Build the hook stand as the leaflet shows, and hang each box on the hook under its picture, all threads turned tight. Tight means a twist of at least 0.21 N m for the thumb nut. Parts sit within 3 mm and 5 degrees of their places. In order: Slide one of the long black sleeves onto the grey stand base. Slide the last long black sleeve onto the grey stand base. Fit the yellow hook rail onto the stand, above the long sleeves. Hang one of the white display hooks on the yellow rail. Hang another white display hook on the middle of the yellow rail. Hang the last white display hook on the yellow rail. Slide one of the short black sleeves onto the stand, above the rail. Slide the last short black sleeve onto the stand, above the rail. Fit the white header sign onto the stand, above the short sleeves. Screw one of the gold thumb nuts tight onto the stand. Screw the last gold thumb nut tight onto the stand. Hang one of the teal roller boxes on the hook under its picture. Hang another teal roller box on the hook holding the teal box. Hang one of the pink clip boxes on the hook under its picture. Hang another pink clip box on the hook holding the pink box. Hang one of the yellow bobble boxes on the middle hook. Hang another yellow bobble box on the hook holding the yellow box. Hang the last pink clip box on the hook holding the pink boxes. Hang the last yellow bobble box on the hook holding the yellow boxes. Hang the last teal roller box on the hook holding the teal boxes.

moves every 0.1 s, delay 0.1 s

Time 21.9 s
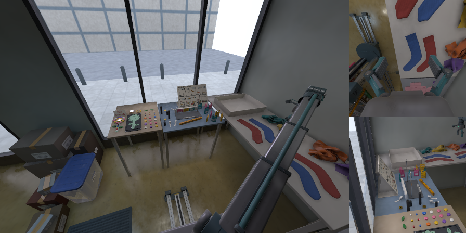C537 R704631404500600500598500522096e685580388

hold
B503500500
B510500500
B520500500
B530500500
B540501500
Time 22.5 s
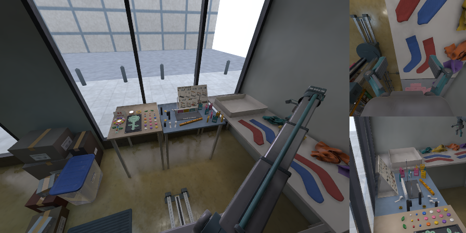C537 R704633406500600500598500521096e686582389

B548501500
B554500499
B559500499
B563501500
B566501500
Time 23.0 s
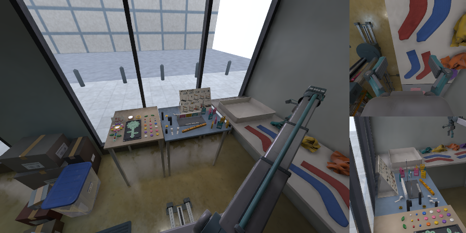C536 R702630411500600500598500521096e684579391

B568500500
B567501500
B565501499
B561500499
B556501500
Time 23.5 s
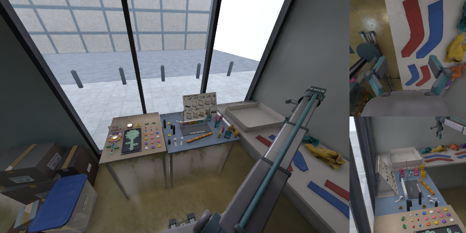C536 R703629406500600500598500520096e686579387

B550501500
B542500500
B534500500
B525501500
B515501500
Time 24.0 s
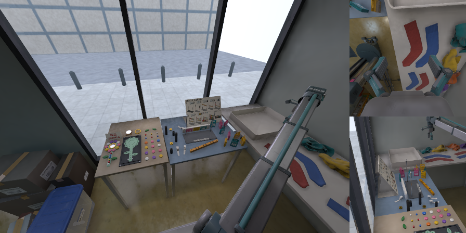C536 R702629410500600500598500522096e684578393

hold
hold
hold
hold
hold
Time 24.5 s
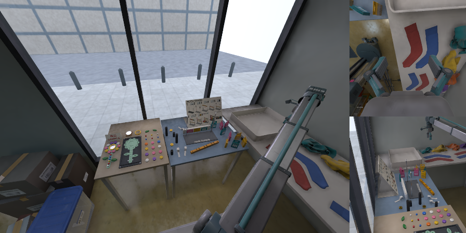C537 R704631408500600500598500522096e686580392

hold
hold
R486504502502499500460
R469509503503497501460
R445515505506494502460
R428520507508492502460
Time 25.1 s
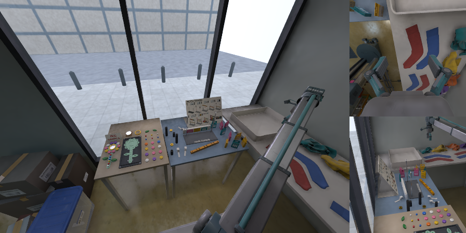C537 R701632409500600502597500523092e683581392

R418523508509492502461
R412524509509491503500
R411525509510491504500
R411525509510491504500
R411525509510491504500
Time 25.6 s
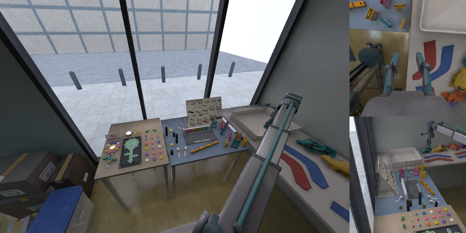C537 R668641412495599513594500535042e654590387

R411525509509491504500
R411525509509491505500
R411524509509491505500
R411524509509491506500
R411525508509491506500
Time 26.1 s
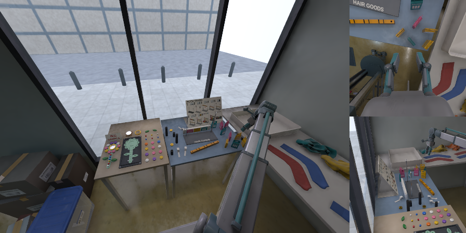C537 R632652416488596525589500546042e624602382

R411525508509491506500
R411524508509491506500
R411524509509490506500
R411524509508490506500
R410525509508491506500
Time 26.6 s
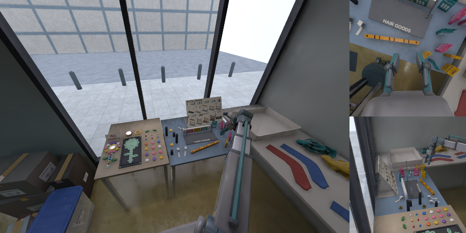C537 R595662419476591534582500557042e597613378

R410524508508491507500
R410524508508491507500
R411524508508491507500
R411524509508491507500
R412524509507491508500
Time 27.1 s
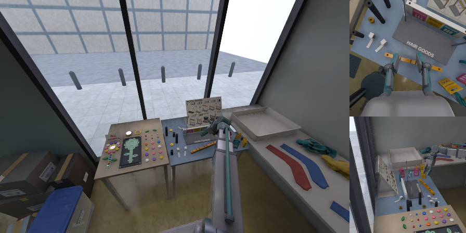C537 R558672423464584540574500568042e571625376

R415523508507491508500
R422522507506491507500
R439517506505493505500
R458511504503495504500
R477506503
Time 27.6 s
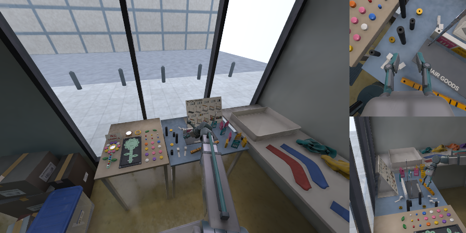C537 R524681426451576542565500576042e550636377

hold
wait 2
R500500500
hold
hold
R494509505
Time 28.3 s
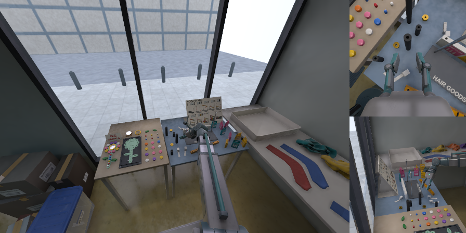C537 R518683426448575542563500577042e546638378

R488518510
R480529517
R476535520
R476534520
R479531518
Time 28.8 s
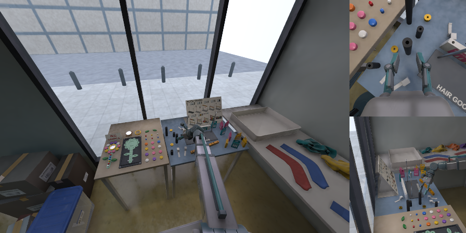C537 R512692432448575542563500577042e542645382

R482525515
R485521512
R490514508
hold
hold
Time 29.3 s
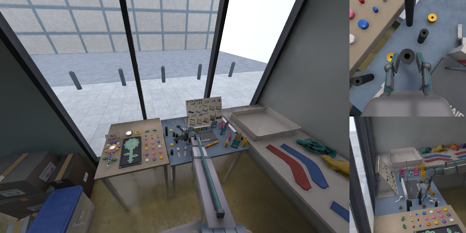C537 R506701437448575542563500577042e536654388

R500501500500500500460
R500500500500500500460
R500500500500500500460
R500500500500500500460
hold
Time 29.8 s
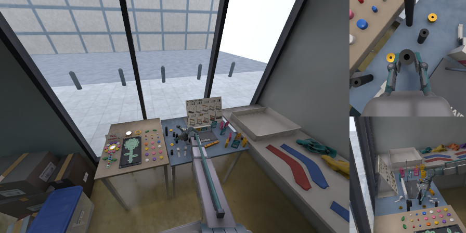C537 R506702437448575542563500577025e535654389

hold
hold
hold
hold
hold
R500486500
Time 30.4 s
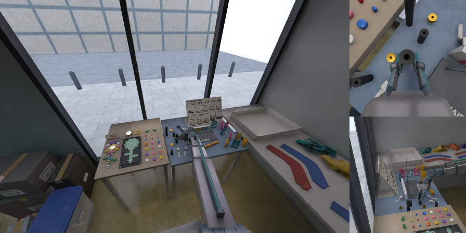C537 R506702437448575542563500577022e535654389

R501470501
R503447502
R506430505
R511420508501499500500
R515416512501498501500
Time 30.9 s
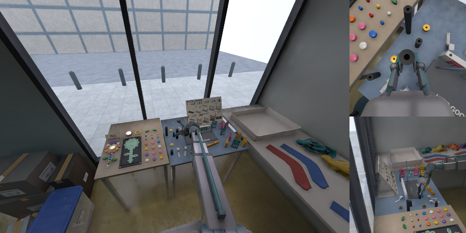C537 R507684438449575542563500577022e536642389

R519416515
R521416518500498500500
R524417520
R527420523
R533432526500500501500
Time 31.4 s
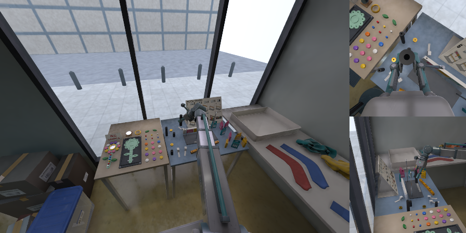C537 R515650445448575541562500579022e543614396

R537447529
R534469526
R527486521
R516497512
hold
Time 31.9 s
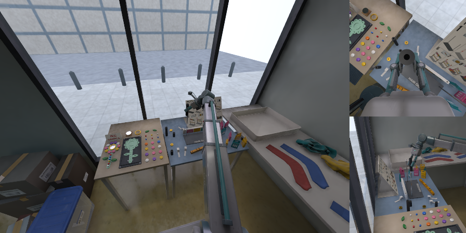C537 R528633455447574541561500579022e554596407

hold
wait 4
R500502501
R501504501
R501507501
R500509500
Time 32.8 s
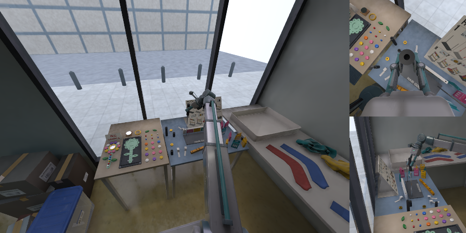C537 R529634456447574541562500579022e556597408

R500511500
R500512500
R500511500
R500510500
R500507500
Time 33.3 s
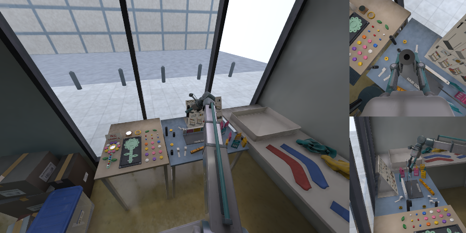C537 R529638456447574541562500579022e556601408

hold
hold
R500501500
R501499500499500499500
hold
R501500500
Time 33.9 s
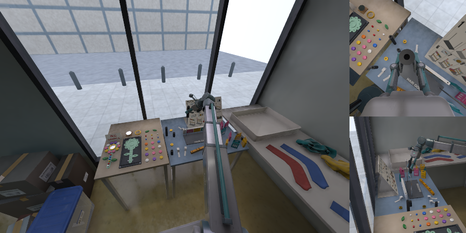C537 R529639456447574541562500579022e556602408

R501501500
R500503500
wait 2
R500502501
R500501501
hold
R500501500
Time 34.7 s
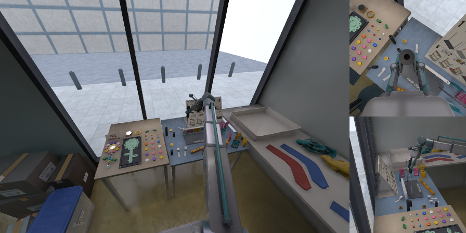C537 R529639456447575541562500579022e556601408

R500501499
R501501499
hold
R502501500
R501501501
R501501502
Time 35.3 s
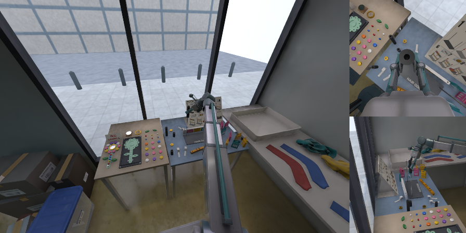C537 R529639456447574541562500579022e556601408

R500501502
R499501501
hold
R499501499
R500501499
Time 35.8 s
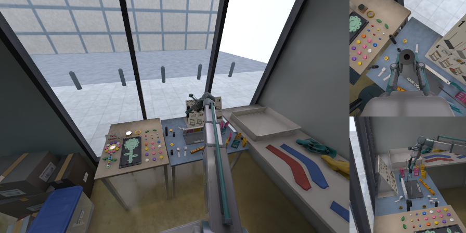C537 R529639456448575541562500579022e556601408

R501502499
hold
R501503500
hold
R500503501
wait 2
R500501500
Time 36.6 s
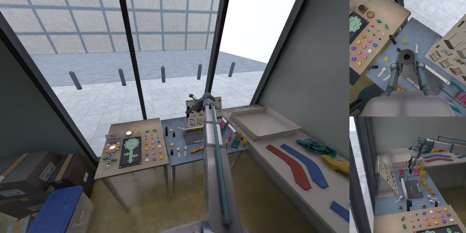C537 R529639456447574541562500579022e556602408

R500500500
R501500500
hold
R501500501
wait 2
R500500501
R499500501
R499500500
R500500499
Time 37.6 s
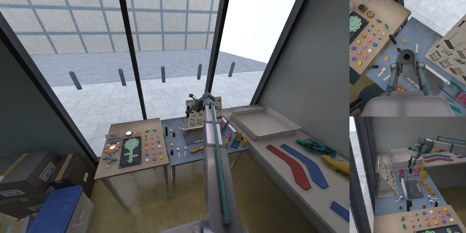C537 R529639456448575541562500579022e556601408

hold
R502500499
hold
R502501501
R501501502
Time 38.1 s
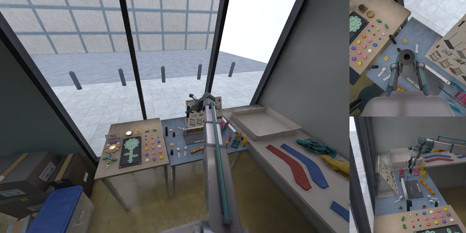C537 R529639456447574541562500579022e556601408

hold
R500502501
hold
hold
R500501500
R499500499
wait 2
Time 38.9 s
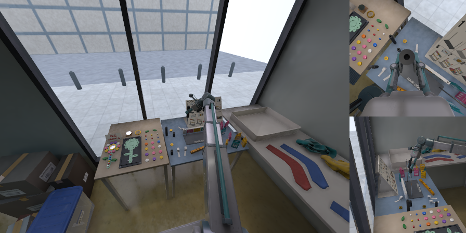C537 R529639456447575541562500579022e556601408

R500502499
R500503500
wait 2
R499502500
R499501500
hold
R499501499
R500501499
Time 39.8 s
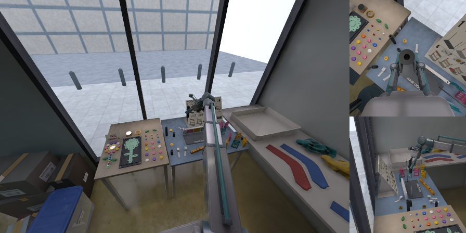C537 R529639455448575541562500579022e556601408

R501501499
hold
R501502500
hold
R500502501
R499502501
R498502500
hold
R499502498
R500502498
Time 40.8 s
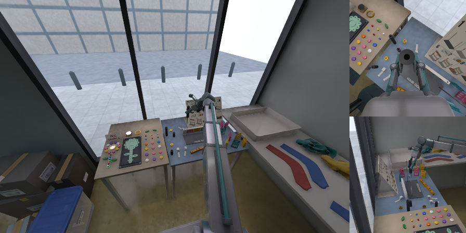C537 R529639456448575541562500579022e556601408

R501502498
R501503499
R500504500
hold
hold
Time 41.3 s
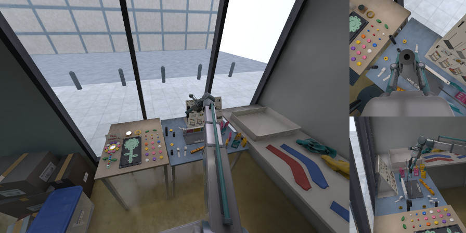C537 R529639455447574542562500579022e556602407

R500501501
R500499501
hold
hold
R499501501
R500502500
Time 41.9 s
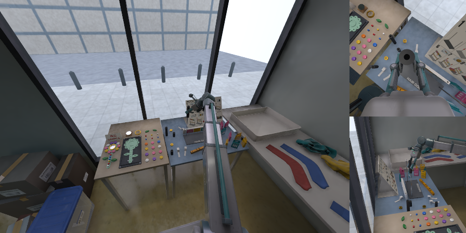C537 R529639456448575541562500579022e556601408

R500503500
hold
hold
hold
R500517500
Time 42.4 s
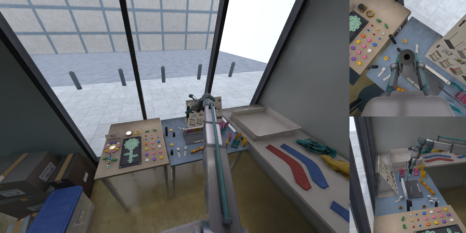C537 R529640456448575541562500579022e556602408

R500535500
R500554500
R500564500
R500570500
R500572500
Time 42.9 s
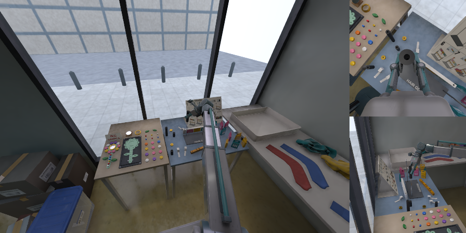C537 R529654456447575541562500579022e556614408

R500573500
R500574500
R500574500
R500571500
R501554500
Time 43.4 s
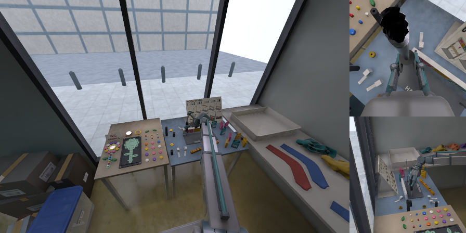C537 R529684456447574541562500579021e556640408

R501534500
R501516499
hold
R500502500500500500500
R500501500
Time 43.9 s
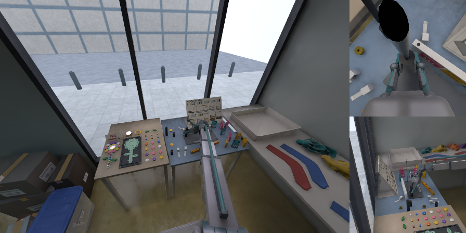C537 R529699456448575541562500579021e556653408

hold
hold
R500501500500500500514
hold
hold
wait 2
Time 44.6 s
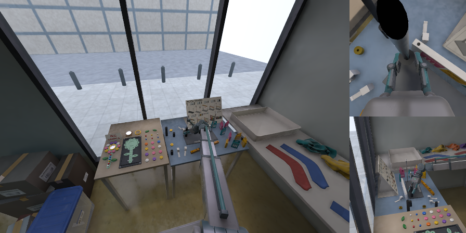C537 R529699456447575541562500579036e556653408

hold
R504494497
R511484491
R519472484
R524462478
R515460471500498500506
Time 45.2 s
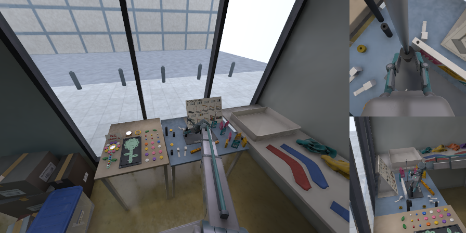C537 R532695453448575541562500579036e558649405

R495464464500494500500
R470472469499492499500
R447483483498492498500
R431492503498493496500
R423500521497493496500
